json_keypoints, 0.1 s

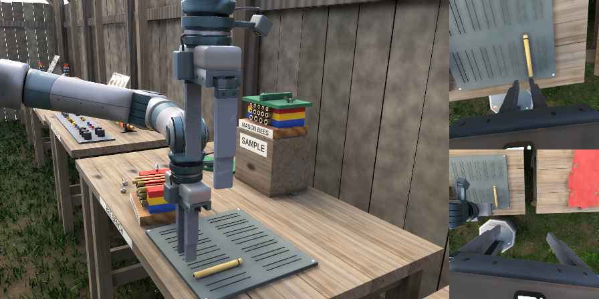R 482 -363 321, 0 0 -100, 0 -100 0, 128. L 505 -158 56, -1 1 -100, 16 -99 -1, 28. Base. Camera 316 -871 495, 34 90 -28, 94 -35 2
{"right": {"points": [482.0, -362.7, 441.1, 481.7, -288.5, 321.2, 481.8, -436.5, 321.0]}, "left": {"points": [505.9, -158.6, 176.5, 508.9, -181.4, 56.3, 501.1, -134.4, 56.7]}, "base": [0.0, 0.0, 0.000]}

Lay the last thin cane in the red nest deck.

{"right": {"points": [482.0, -362.5, 441.1, 481.7, -288.2, 321.3, 481.8, -436.2, 320.9]}, "left": {"points": [510.2, -180.1, 168.4, 513.8, -203.6, 48.4, 505.5, -156.7, 48.4]}, "base": [0.0, 0.1, 0.000]}
